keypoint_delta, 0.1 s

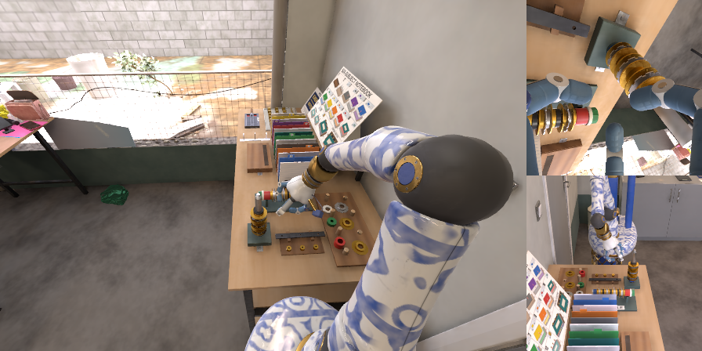R 65 560 446, -47 88 3, -88 -47 5, 39, tips 0 -30 132, 19 13 130, -25 15 132. Base. Camera 735, 0 68 74, 100 0 0

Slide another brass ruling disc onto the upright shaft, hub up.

R544506490524505499512510505i505502502m500500500 B500500500
